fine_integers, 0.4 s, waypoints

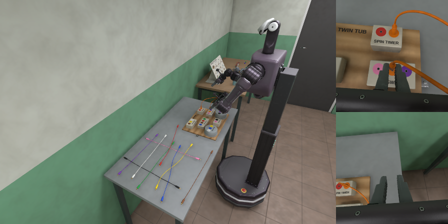R 535 -236 242, 65 9 -76, 14 -99 0, 19. L 447 -49 86, 61 9 -79, 13 -99 -1, 11. Base. Camera -205 1413 1095, 53 -64 -56, -79 -62 -4
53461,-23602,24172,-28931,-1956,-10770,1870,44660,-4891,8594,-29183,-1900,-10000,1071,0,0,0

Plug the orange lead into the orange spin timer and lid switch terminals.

53470,-23606,24179,-28939,-1964,-10769,1870,44571,-5211,6858,-29198,-1897,-10001,14,-2,7,-2
